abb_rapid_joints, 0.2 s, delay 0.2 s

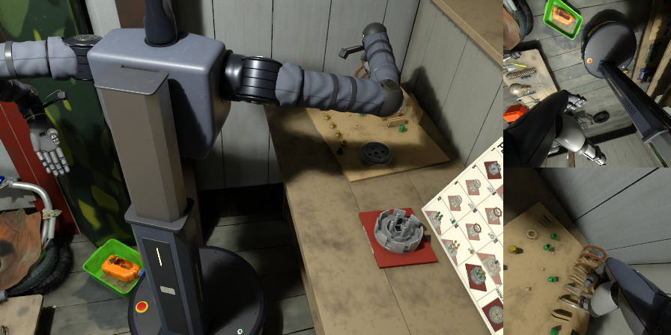R joints 51 67 -47 85 61 -66 -14, 580 -506 969, -5 -39 -92, 92 33 -19, 9, tips 15 30 124, 15 63 125, 7 44 74, -10 40 66, -21 39 59. L joints 75 122 -126 118 106 -81 37, 11 377 912, -63 -77 -9, -1 -11 99, 96, tips 15 12 123, 21 -106 124, 4 -106 125, -13 -107 122, -28 -104 102. Torso joints 733. Base. Camera -802 -437 1798, 70 19 -69, 25 -97 -1
T_ROB_R: MoveAbsJ [50.9,66.6,-46.9,84.6,61.2,-65.5,-14.2], vmax, fine, tool0;
T_ROB_R: g_MoveTo 9.1;
T_ROB_R: Set_thumb [14.6,29.6,124.3];
T_ROB_R: Set_index [15.3,63.3,125.1];
T_ROB_R: Set_middle [6.7,43.9,73.9];
T_ROB_R: Set_ring [-9.8,40.0,65.8];
T_ROB_R: Set_little [-21.4,39.2,59.3];
T_ROB_L: MoveAbsJ [75.1,122.2,-126.2,118.1,105.6,-81.1,36.9], vmax, fine, tool0;
T_ROB_L: g_MoveTo 96.0;
T_ROB_L: Set_thumb [15.1,12.0,123.1];
T_ROB_L: Set_index [21.1,-105.7,124.2];
T_ROB_L: Set_middle [4.0,-106.2,125.3];
T_ROB_L: Set_ring [-12.5,-106.9,121.5];
T_ROB_L: Set_little [-28.1,-104.4,102.2];
Set_torso [732.6];
Set_base [0.0,0.0,0.0];

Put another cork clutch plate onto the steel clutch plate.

T_ROB_R: MoveAbsJ [52.2,58.1,-44.1,73.7,60.4,-51.2,-21.7], vmax, fine, tool0;
T_ROB_R: Set_thumb [14.7,29.3,124.3];
T_ROB_R: Set_index [14.5,63.7,125.1];
T_ROB_R: Set_middle [6.6,43.9,73.3];
T_ROB_R: Set_ring [-9.8,40.0,65.6];
T_ROB_R: Set_little [-21.1,39.1,59.5];
Set_base [0.1,0.0,0.0];
